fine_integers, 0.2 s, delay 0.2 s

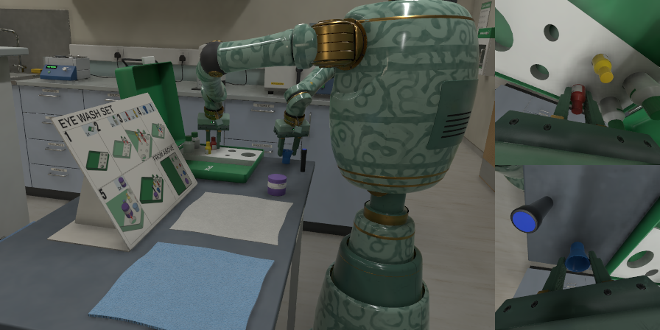R 382 53 865, 27 -11 -96, 35 94 -1, 42. L 603 217 863, 24 -15 -96, 56 83 1, 24. Base. Camera -638 1033 1249, 75 -59 -30, -61 -79 3
38226,5280,86486,4976,28029,-837,4187,60318,21679,86305,8439,27359,-1094,2379,0,0,0

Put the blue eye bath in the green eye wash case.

37573,4219,92063,5909,27867,-950,3778,59902,21934,89713,8449,27379,-1066,3779,9,7,-2
